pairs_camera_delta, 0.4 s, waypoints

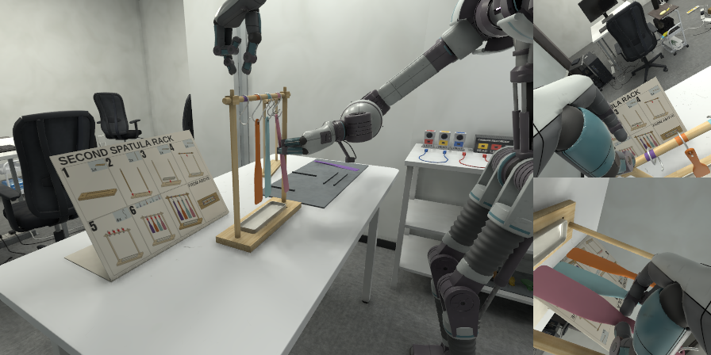R 39 -90 946, -89 9 45, -43 21 -88, 2, tips 25 41 134, 27 72 136, 9 56 79. L -65 -261 717, 0 95 30, 89 13 -44, 7, tips 22 -38 153, 24 -77 155, 8 -54 93. Base. Camera 420, -1 -95 -30

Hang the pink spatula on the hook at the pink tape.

R: position x=-1 y=+0 z=+1 rotation rx=+0.6 ry=-0.3 rz=+0.8 grip=-2 thumb thumb_x=+1 thumb_y=+8 thumb_z=-3 index index_x=+2 index_y=-9 index_z=-5 middle middle_x=+0 middle_y=+0 middle_z=+0 | L: position x=+0 y=+1 z=+0 rotation rx=+0.0 ry=+0.0 rz=+0.0 grip=-1 thumb thumb_x=+0 thumb_y=+0 thumb_z=+0 index index_x=+0 index_y=+0 index_z=+0 middle middle_x=+0 middle_y=-1 middle_z=-1 | base forward=+0 left=+0 turn_left=+0.0
